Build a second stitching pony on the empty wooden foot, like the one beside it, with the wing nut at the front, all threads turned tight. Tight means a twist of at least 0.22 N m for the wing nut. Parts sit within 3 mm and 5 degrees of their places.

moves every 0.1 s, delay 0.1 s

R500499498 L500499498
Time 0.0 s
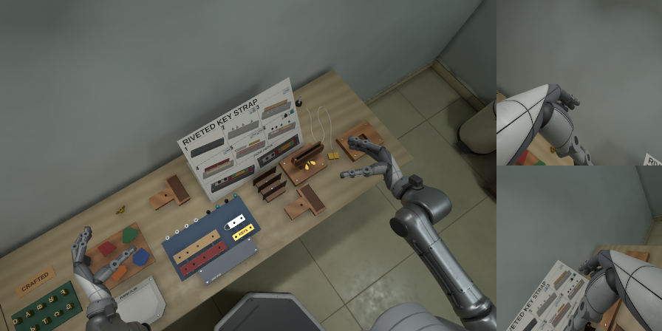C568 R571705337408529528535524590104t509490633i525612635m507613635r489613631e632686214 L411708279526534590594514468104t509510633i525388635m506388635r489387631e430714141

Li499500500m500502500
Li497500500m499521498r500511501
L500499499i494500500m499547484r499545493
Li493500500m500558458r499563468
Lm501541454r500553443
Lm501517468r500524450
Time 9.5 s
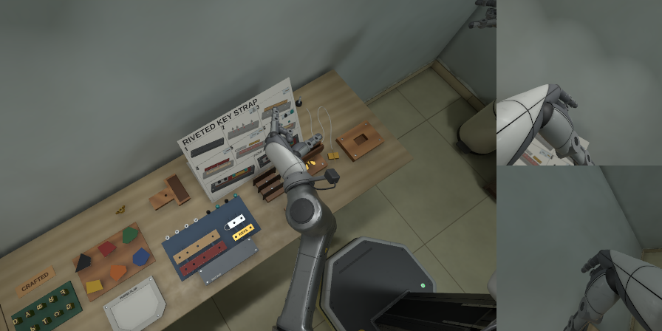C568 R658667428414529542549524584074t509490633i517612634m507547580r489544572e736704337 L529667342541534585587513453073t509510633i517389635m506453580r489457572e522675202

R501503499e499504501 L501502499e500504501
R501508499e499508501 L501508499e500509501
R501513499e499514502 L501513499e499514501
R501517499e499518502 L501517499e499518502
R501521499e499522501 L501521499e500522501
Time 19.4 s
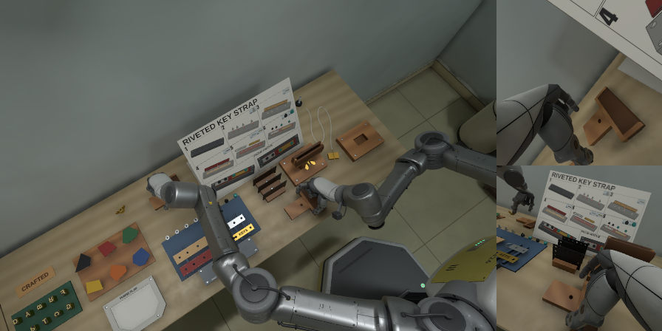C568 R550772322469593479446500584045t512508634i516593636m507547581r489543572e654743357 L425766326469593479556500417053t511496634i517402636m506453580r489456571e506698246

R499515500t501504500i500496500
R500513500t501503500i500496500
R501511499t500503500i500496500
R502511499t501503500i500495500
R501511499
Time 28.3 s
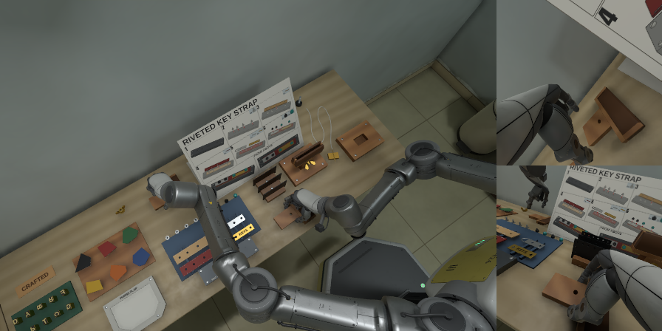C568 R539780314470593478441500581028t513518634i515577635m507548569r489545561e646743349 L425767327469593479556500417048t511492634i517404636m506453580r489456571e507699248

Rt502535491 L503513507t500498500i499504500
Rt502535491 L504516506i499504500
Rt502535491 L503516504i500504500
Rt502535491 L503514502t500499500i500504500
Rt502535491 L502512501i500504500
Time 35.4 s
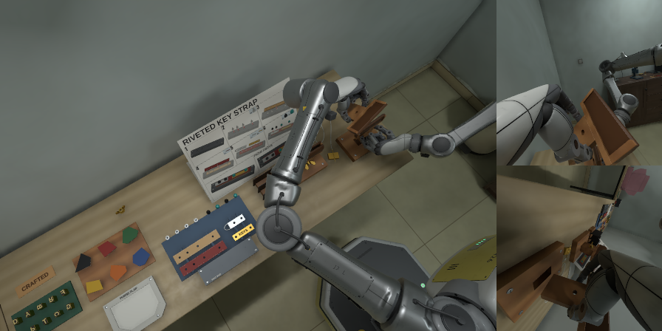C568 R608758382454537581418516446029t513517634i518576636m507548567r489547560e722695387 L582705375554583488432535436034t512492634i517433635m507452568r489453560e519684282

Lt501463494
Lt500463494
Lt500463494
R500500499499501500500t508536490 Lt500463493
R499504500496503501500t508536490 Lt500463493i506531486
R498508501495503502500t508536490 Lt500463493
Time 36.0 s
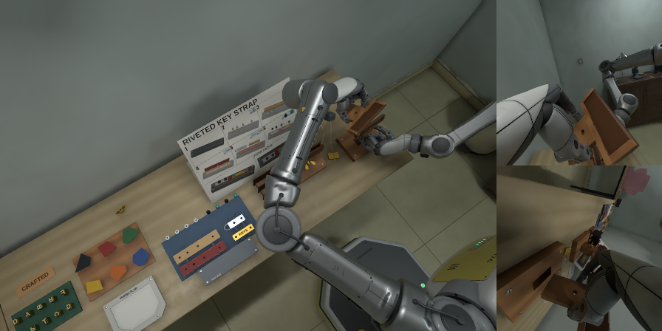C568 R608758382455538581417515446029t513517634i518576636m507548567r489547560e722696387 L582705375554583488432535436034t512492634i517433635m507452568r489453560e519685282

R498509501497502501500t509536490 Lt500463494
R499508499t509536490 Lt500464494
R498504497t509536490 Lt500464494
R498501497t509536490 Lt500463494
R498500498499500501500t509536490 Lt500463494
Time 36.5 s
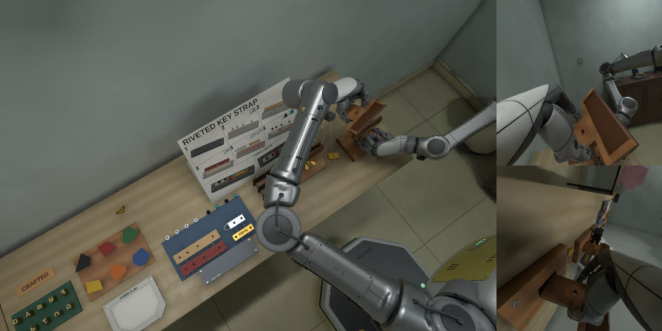C568 R607762382456541580415512448029t513517634i518576636m507548567r489547560e721699387 L582705375554583488432535436034t512492634i517433635m507452568r489453560e519684282

R499500498499500502500t509536490 Lt500463494
R502501500497500504500t509536490 Lt500463494
R504503501496500507500t509536490 Lt500463494
R504504503495500508500t509536490 Lt500463494
R503505504496500507500t509536490 Lt500463494
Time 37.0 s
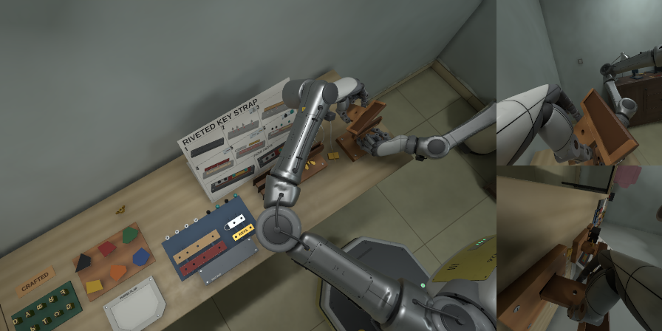C568 R608764383454541578415503448029t513517634i519576636m507548567r489547560e726704385 L582705375554583488432535436034t512492634i517433635m507452568r489453560e519685282

R502505503498500505500t510536490 Lt500463494
R502505502500500503500t510536490 Lt500463494
R501503501500500502500t510536490 Lt500463494
R500502499t510536490 Lt500463494
Rt510536490 Lt500463494
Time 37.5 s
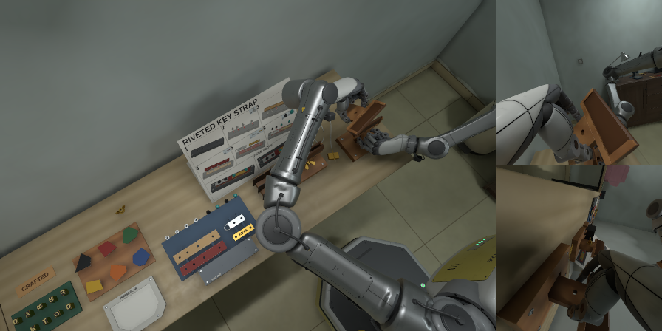C568 R609766384451541577415496448029t513517634i518577636m507548567r489547560e729708383 L582705375554583488432535436034t512492634i517433635m507452568r489453560e519685282

Rt510536490 Lt500463493
Rt511536490i503467488 Lt500463493
Rt511536490 Lt500463493
Rt507524496i501478494 Lt499464494
R500500499t502506499i500495499 Lt499464494
Rt500499500i500501500 Lt499464494
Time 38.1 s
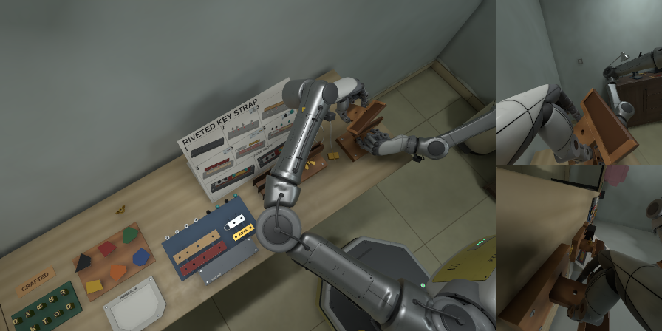C568 R609767384451540577415496448030t513517634i518577636m507548567r489547560e729708383 L582705375554583488432535436034t512492634i517433635m507452568r489453560e519685282

Lt499464494
Ri501500500 Lt499464494
Rt500499500i501500500 Lt499464494
Rt500497500i501503500 Lt499464494
Rt499495500i499508500m500499505r500498504 Lt499464493
Rt499495500i498511500m500499506r500497507 Lt499464493
Rt500498500i498508500m500500508r500497507 Lt499464494
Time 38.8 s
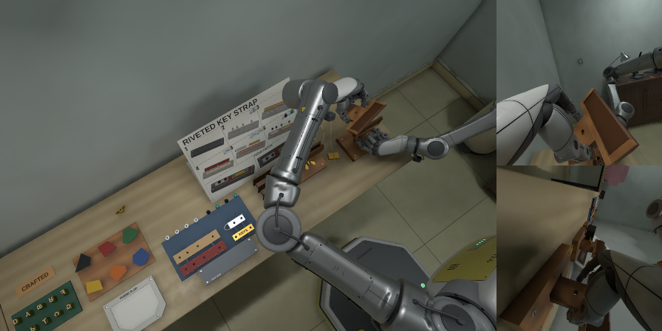C568 R609767384451540577415496448038t512511634i518585636m507548570r489546563e729708383 L582705375554583488432535436034t512492634i517433635m507452568r489453560e519685282

Rt500501500m500500507r500499506 Lt499464494
Rm500500506r500500504 Lt499464494
R501498497r500500503e498497502 Lt499464494
R504496493 Lt499464494
R508494486m500500501 Lt499464494
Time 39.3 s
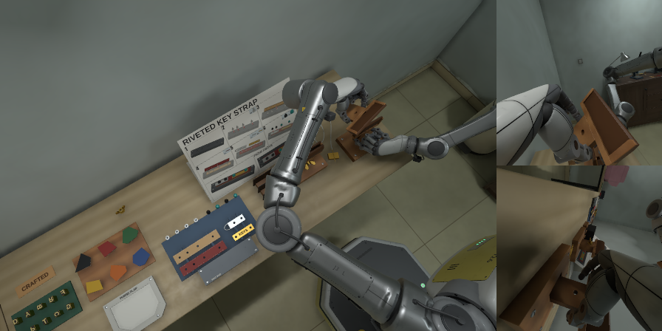C568 R609766383451540577415496448041t512511634i517590636m507547579r489544571e729708383 L582705375554583487432535436034t512492634i517433635m507452568r489453560e519685282

R514490477 Lt499464494
R516489475 Lt499464494
R510493484 Lt499464494
Lt499464494
Lt499464494
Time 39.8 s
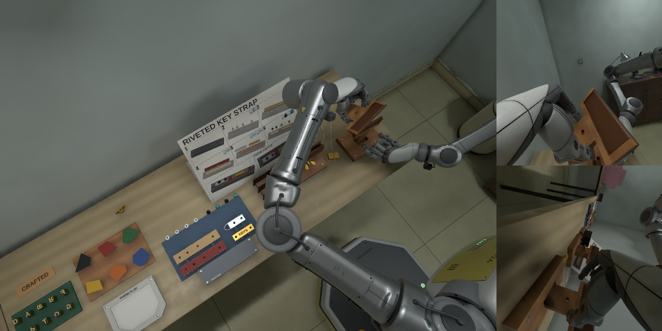C568 R615763375451540577415496448041t512511634i517590636m507547580r489544571e733707382 L582705375554583488432535436034t512492634i517433635m507452568r489453560e519685282

Lt499464494
Lt499464493
Lt499464493
R500499498 Lt498464494
Lt498464494
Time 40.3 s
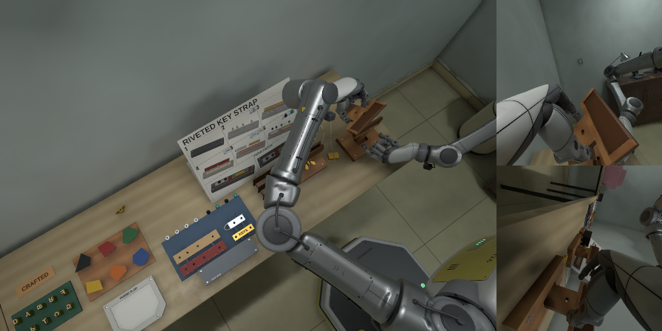C568 R614763375451540577415496448041t512511634i517590636m507547580r489544571e733707382 L582705375554583488432535436034t512492634i517433635m507452568r489453560e519685282

Lt498464494
Lt498464494
Lt498464494
R500499498t500498500i500502500 Lt498464494
R496492497503498500500t499494500i499506500e493496503 L501499499t498464494
R490481495507497500500t499492500i500508500e488491507 L503499500t498464494
R484470492512495501500e483488509 Lt498464494
R480462489515494502500e480488509 Lt498464494
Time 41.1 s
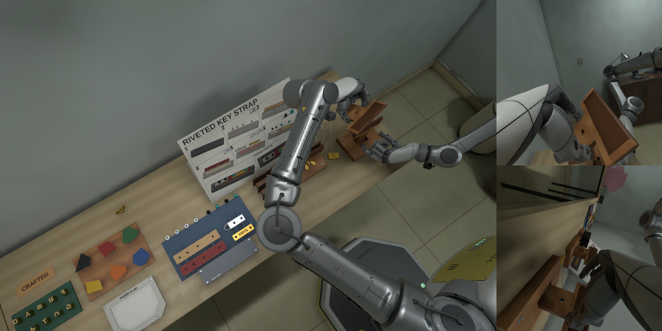C568 R612758374448535578416499445051t511505634i516597636m507547580r489544571e729704384 L583705375554583487432535436034t512492634i517433635m507452568r489453560e520685283

R479457488517494502500e479485510 Lt498464494
R481455488517493502500e481481509 Lt498464494
R483455488518493502500e482479508 Lt498464494
R483456488518493502500e481479507 Lt498464494
R483458489517493502500e482478506 Lt498464494
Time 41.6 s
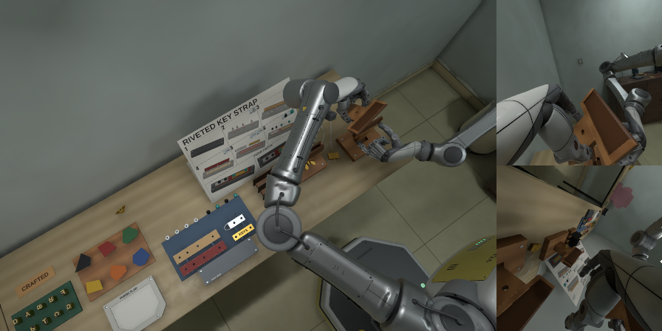C568 R601734368438509578424515437053t511503634i517598636m507547580r489544571e719694388 L583705375554583487432535436034t512492634i517433635m507452568r489453560e520685283

R483460490517493501500e483477505 Lt498464494
R484464493516494501500e486478504 Lt498464494
R486471496515494502500e488481503 Lt498464494
R489479499512495502500e493486502 Lt498464494
R492487502509497501500e497494502 Lt498464494
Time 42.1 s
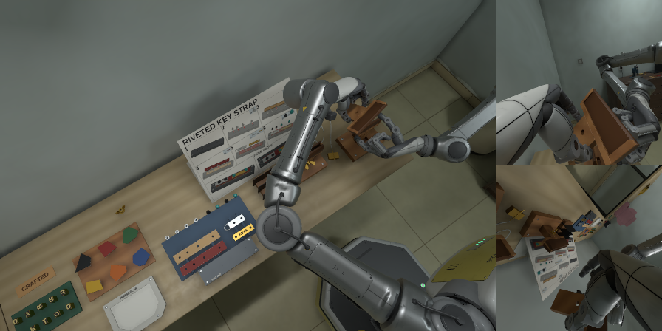C568 R592714365429484568431533436053t511503634i517598636m507547580r489544571e712683390 L583705375554583487432535436034t512492634i517433635m507452568r489453560e520685283

R495493502505498500500e499496501 Lt498464494
R498497500502499500500 Lt498464494
R500499499 Lt498464494
Lt498464494
Lt497464494
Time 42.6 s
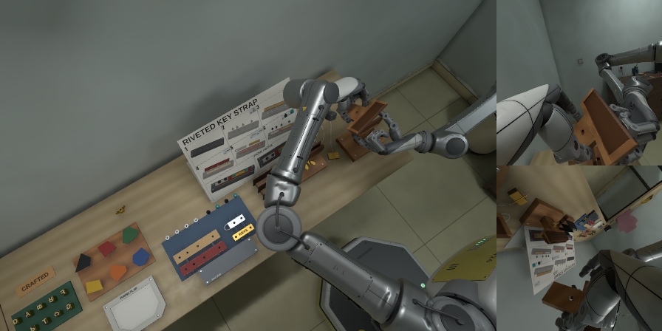C568 R590713366428481566432536436053t511503634i517598636m507547580r489544571e712682390 L583705375554583488432535436034t512492634i517433635m507452568r489453560e520685283

Lt497464494
R500500500t500502500 Lt497464494
R498501502500500501500t501504500i500497500 Lt497464494
R496502505500500502500t501504500 Lt497464494
R493502508t501504500 Lt497464494
R491502511500500502500t501504500i500497500 Lt497464494
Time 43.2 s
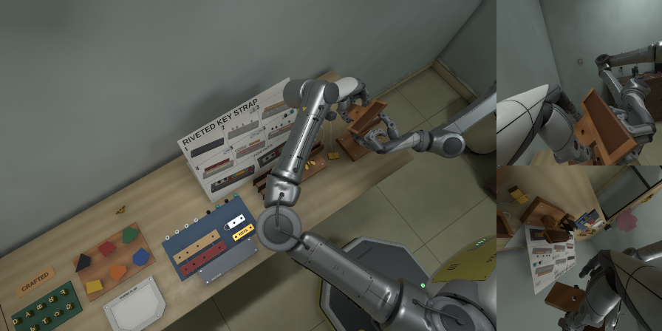C568 R589714368428480566431534436048t512507634i517596636m507547580r489544571e711684390 L583705375554583488432535436034t512492634i517433635m507452568r489453560e519685283

R490500510t501504500 Lt497464494
R490498509t501504500i500497499 Lt497464494
R490497509t501504500i500497499 Lt497464494
R491497508i499496500e493497501 Lt497464493
R493497505t500503500i499494500 Lt497464493
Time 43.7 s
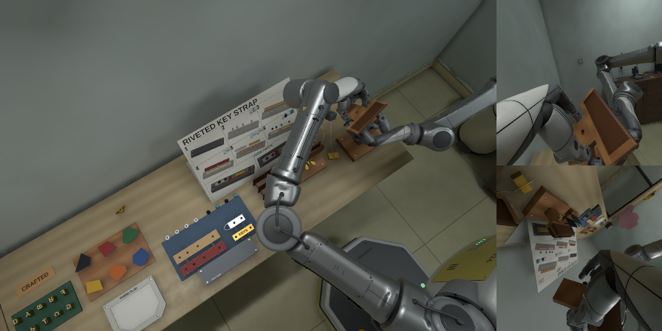C568 R583713374428479566431533436039t513514634i516590635m507547580r489544571e709685391 L583705375554583488432535436034t512492633i517433635m507452568r489453560e519685283

R496498503t501503500 Lt497464494
Ri500495500 Lt497464494
R500499499t500501500i500495500 Lt497464494
Rt500501500i500495500 Lt497464493
Rt500502500i500495500 Lt497464493
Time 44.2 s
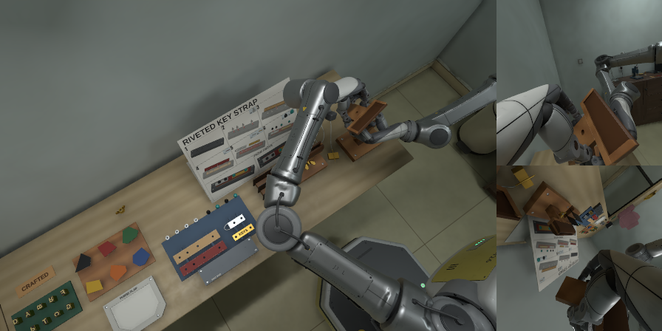C568 R582713375428479566431533436031t513517634i516582635m507547580r489544571e709684391 L583705375554583488432535436034t512492633i517433635m507452568r489453560e519685283

Rt500502500i501500500 Lt497464493
Rt500503500i500501500 Lt497464493
Rt500504500 Lt497464493
Lt497464493
Rt500507499i501492499 Lt496464493
Rt501519496i502479496m500500497r500500497 Lt496464493
Rt503531491i504468491 Lt496464493
Rt503533490i504467490m500500496r500500497 Lt496464493
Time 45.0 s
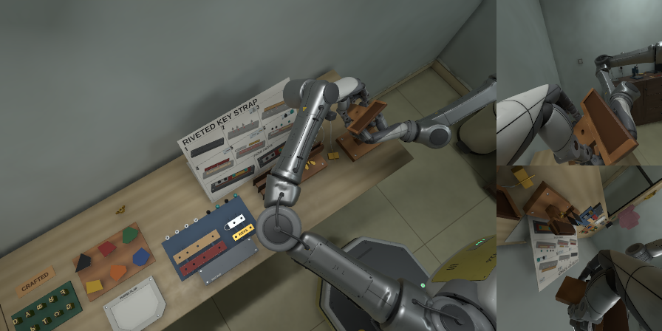C568 R582713375428479566431533436028t514520634i516581635m507547578r489544570e709684391 L583705375554583488432535436034t512492633i517433635m507452568r489453560e519685283

Rt503534490i505466490m500500497r500500497 Lt496464493
Rt503534490m500500497r500500497 Lt496464493
Rt503533490m500500497r500500497 Lt496464493
Rt503534490m500500497r500501497 Lt496464493
Rt503534490m500500497r500501497 Lt496464493
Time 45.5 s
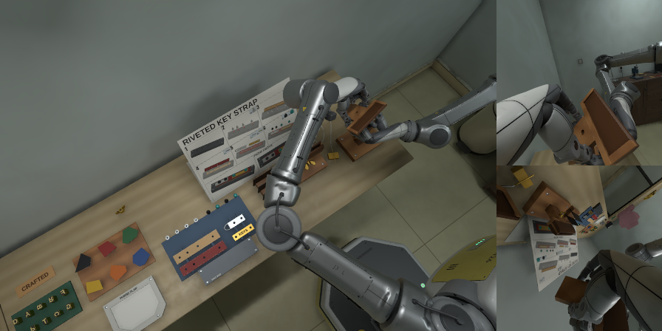C568 R582713375428479566431533436027t514521634i518580635m507547573r489544565e709684391 L583705375554583488432535436034t512492633i517433635m507452568r489453560e519685283

Rt503534490m500500497r500501497 L501499499t497476497i504521492
Rt504534490m500500497 Lt499494500i501505499
Rt504534490m500501497r500501498 Lt500501500i499500500
Rt504534490 Li499499500
Rt504534490r500502499
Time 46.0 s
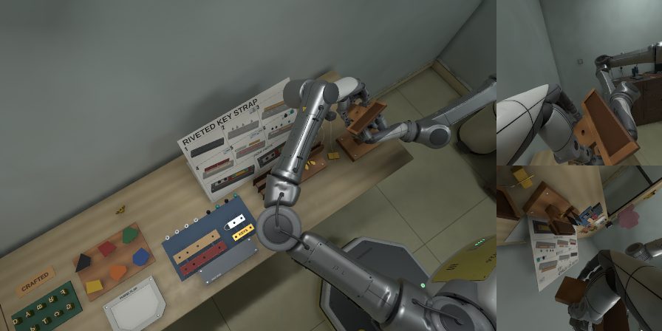C568 R582713375428479566431533436027t514521634i518580635m507548568r489546561e709684391 L583706375554583488432535436037t511495634i516431635m507452568r489453560e520685283

Rt504534490 Lt500499500i500499500
Rt504534490 Lt500502500i500496500
Rt504534490 Lt500503500i500489500m500501504r500502504
Rt504534490 Lt500504500i500484500r500503507
Rt505534490 Lt500501500i500485500m500500506r500503507
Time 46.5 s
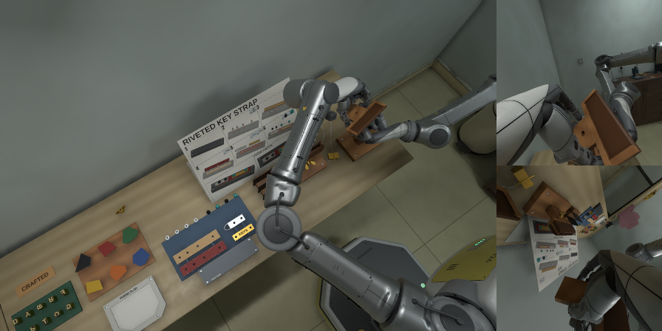C568 R582713375428479566431533436027t514521634i519580636m507549568r489547560e709684391 L583705375554583487432535436048t511499633i517417636m507453572r489456565e520685283

Rt505534490 Lt501498500m500500507r500501506
Rt505534490 Lt501496500m500500507r500500504
Rt505534490 Lt501495501r500500503
Lm500500503
Lt501496501
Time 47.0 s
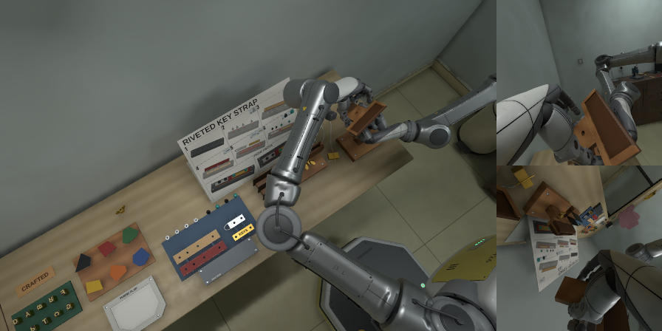C568 R582713375428479566431533436027t514521634i519580636m507549568r489547560e709684391 L583705375554583487432535436047t511495634i517412635m507453579r489456571e520685283

Lt501496500
Lt501496500
Lt501496500
Lt501495500
hold
hold
Lt501495500
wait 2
Lt501495500
hold
Rt508534490
Rt508534490 Lt501494500
Rt508534490
Rt509535490
Rt509535490
Rt509535490
Rt509535490
Rt509535490
Rt510535490
Rt510535490
Rt510535490
Rt510535489
Rt510535489i502468489
Rt510535490 Lt501494501
Rt510535490i502468490
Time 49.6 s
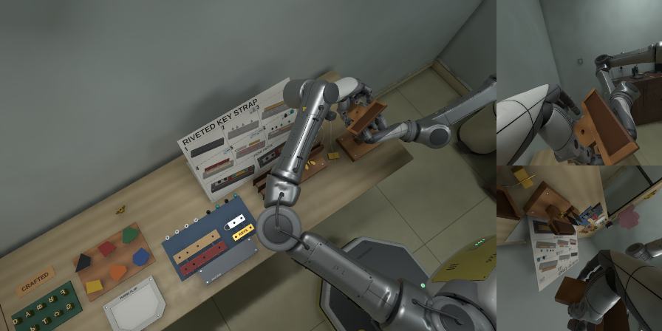C568 R582713375428479566431533436027t514521634i518580635m507549568r489547560e709684391 L583706375554583487432535436045t512493634i517412635m507453580r489456571e519685283

Rt511535489
Rt511535489
Rt511535489 Lt501495500
Rt511535489
Rt511535489
Rt511535490
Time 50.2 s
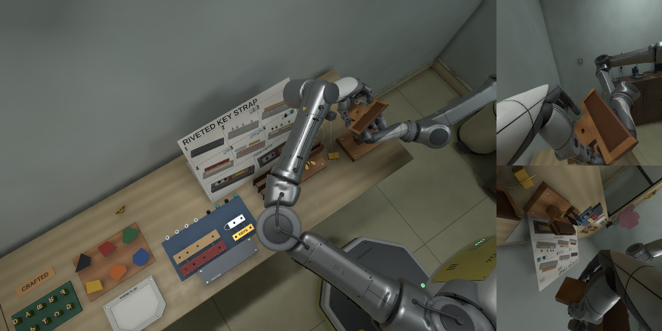C568 R582713375428479566431533436028t514520634i515580635m507549568r489547560e709684391 L583705375554583487432535436044t512492634i517412635m507453580r489456571e519685283

Rt511535490
Rt511535490 Lt501496499
Rt510535489
Rt510535489 L500497499
Rt510535489 L496492500
Rt510535490 L490485503
Rt510535489 L481478509
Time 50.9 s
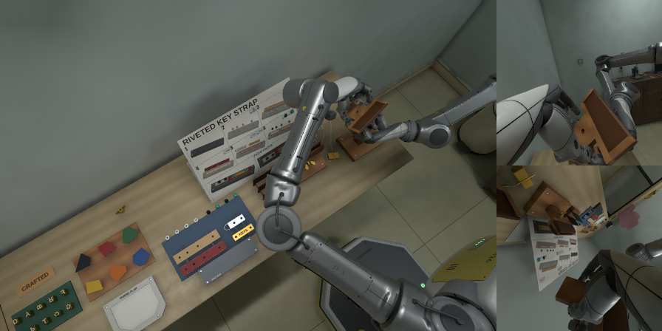C568 R582713375428479566431533436027t514521634i515580635m507549568r489547560e709684391 L581703376554583488432535436041t512489633i517412635m507453580r489456571e520684283

Rt510535489 L477477511t500502501
Rt510535489 L485485507
Rt509535489 Lt500501501
Rt509535489 Lt500499500
Rt509535489 Lt501498500
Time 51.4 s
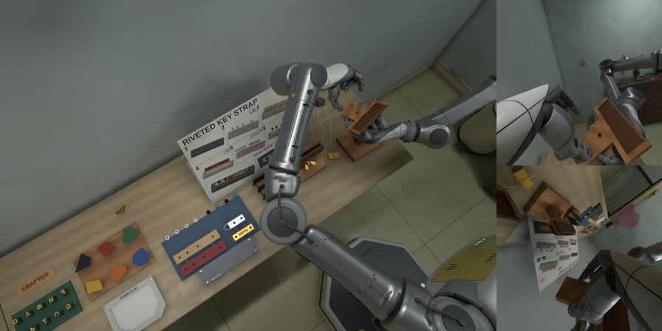C568 R582713375428479566431533436027t514521634i515580635m507549568r489547560e709684391 L575696379554583487432535436042t512490634i517412635m507453580r489456571e522680286

R501500499499499500500t509535489 L499502501500500501500t500501500i500502500
R503503499495498499500t509535489 L496509508500498504500t500498500i499505500
R506506498491497498500t509535489 L493516517501495507500t501495500i500505500e507495511
R510508496488496497500t509535489 L491519524502492511500t502491500i500505500e509492512
R512511494485495496500t509535490 L490519527503490514500t501491500i500505500
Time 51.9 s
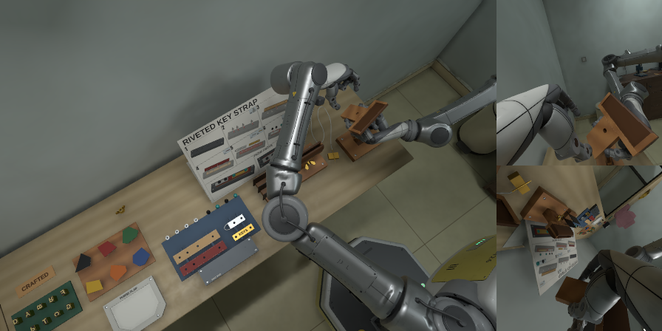C568 R584716375425488565434527430027t514521634i515580635m507549568r489547560e713685390 L571703386547588491433529432034t513485634i516417635m507453580r489456571e524678289

R513513493484495495500t509535490 L489520528503489515500t499499500i500505500
R514513492484495495500t509535489 L489519528503490515500t499504500i500501500
R516515490483496495500t508535489 L489522527503490515500t500501500i500501500
R518517489483496495500t508535490 L489524527503489515500t501496500
R519519488484497494500t508534490 L488527527504489515500
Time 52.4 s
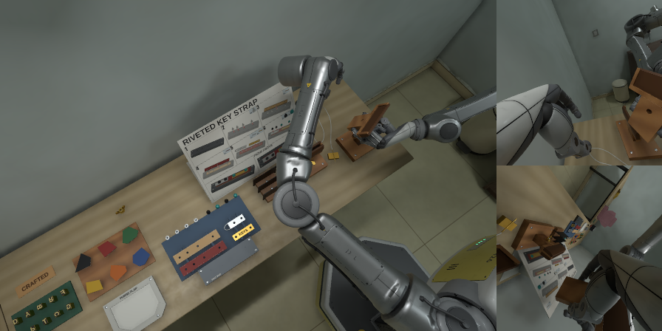C568 R592726370420515559442509419027t514521634i515580635m507549568r489547560e725691387 L564715402523597501441515421030t513482634i516420636m507453580r489456571e530676296

R521521487484497494500t508534490e521515492 L488531526504489516500t501493499i501507499m500500499e514501516
R523523485484498493500t508535490e522517490 L488535526503489516500t500499500i500501500m499500500e518503516
R525526485484499492500t508535490e523520489 L487536526503490515500t500499500i500499500m499500500e519507518
R527530486485501492500t508535490e523518488 L488538525504490515500m500500501
R527533489487503492500t508535490e520514489 L488540523504489515500
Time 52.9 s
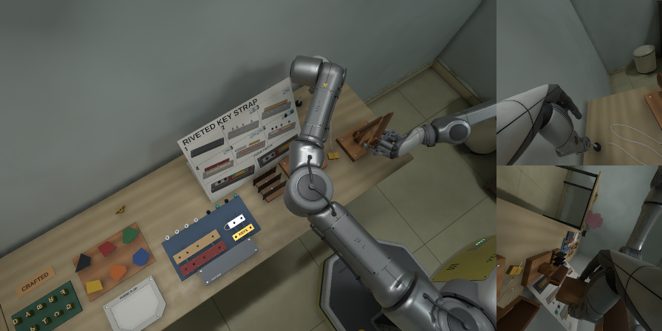C568 R605741363423541549444492418027t514521634i515580635m507549568r489547560e737698382 L556734417496600507454505411025t514478634i517422635m506453580r489456571e538679304

R526536495490506491500t508535489e513504493 L489541522504489515500
R521536503493509490500t508535489e502491501 L490541520504490515500
R512530514499512491500t508535490e487481509 L492537516503491514500
R503524523505513492500 L493532512503492512500
R495517527509513492500 L495525508502495508500
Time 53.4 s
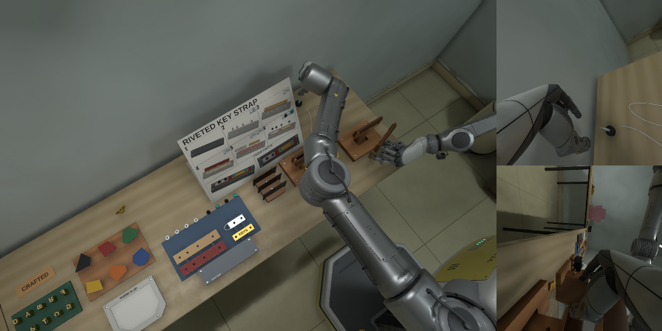C568 R615759368439555557429496429027t514521634i515580635m507549568r489547560e736694383 L550754427471595509469499405025t514478634i517421635m507453581r489456571e550688312

R491512526511512493500 L497518504501498504500
R491507522511511494500 L499509500
R493505515510510495500
R495503507509507496500
R497503501507504497500
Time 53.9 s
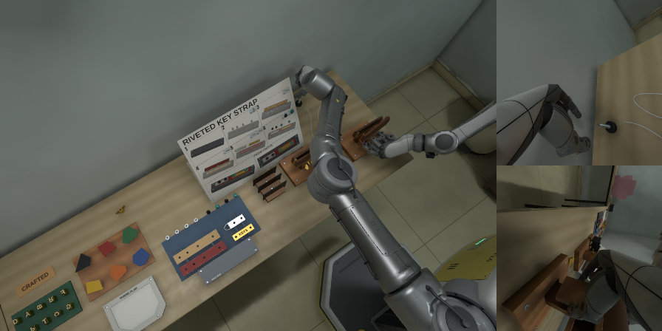C568 R612764380457549576418514444027t514521634i515580635m507549568r489547560e722691388 L549759429467594509471499404025t514478634i517421635m507453581r489456571e554692314

hold
R499499499501501500500
hold
hold
hold
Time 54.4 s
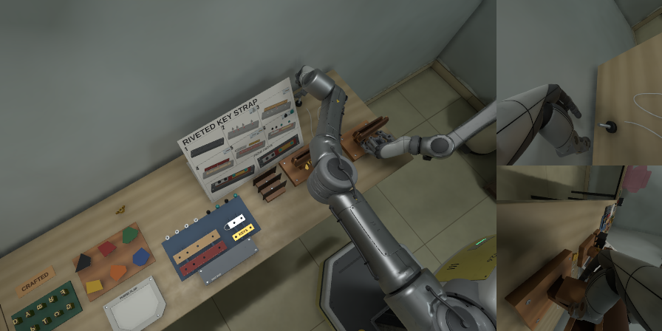C568 R612764380459547578417517446027t514521634i515580635m507549568r489547560e720692388 L549759429467594509471499404025t514478634i517421635m507453581r489456571e554692314

hold
hold
R500499498 L500498497
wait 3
R499501500501500500500
R497504502
R497506503502500500500e494504501
R497506502e494504501
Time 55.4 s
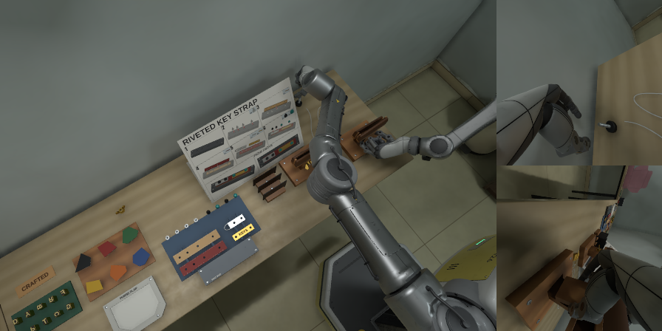C568 R611765381459546578417517446027t514521634i515580635m507549568r489547560e719693389 L549759429467594509471499404025t514478634i517421635m507453581r489456571e554692314

R498506501e496506500
R499507499e498506500
R499505498t506534490
R498502498
R497500497500500501500
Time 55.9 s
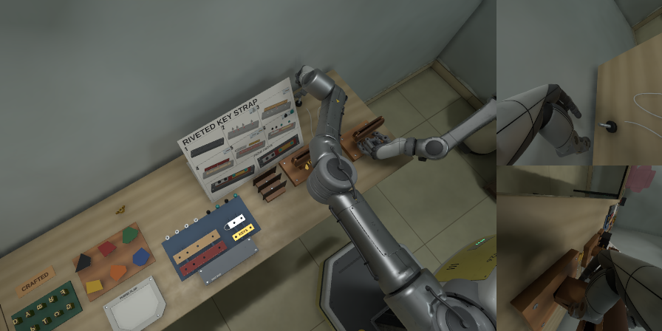C568 R610769381459545579417518447027t514521634i515580635m507549568r489547560e717695389 L549759429467594509471499404025t514478634i517421635m507453581r489456571e554692314

R497500497500500502500
R500501498498500504500
R501503500496500506500t505535490
R502504501494500507500t505535490
R503505501493500506500t505535490
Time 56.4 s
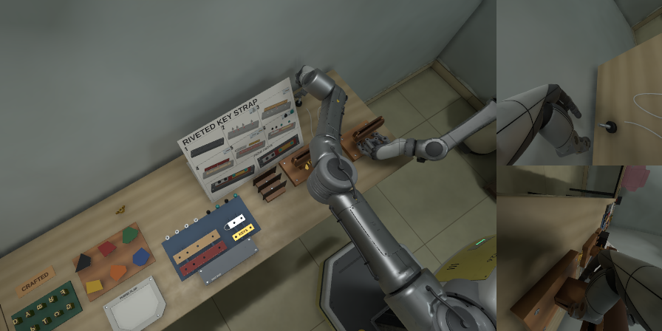C568 R610770382456546577416510446028t514520634i515580635m507549568r489547560e721700387 L550759429467594509471499404025t514478634i517421635m507453581r489456571e554692314

R503505500495500504500t505535490
R502505500497500502500t505535490
R501504500t505535490
R500502499t505535490
Rt505535490
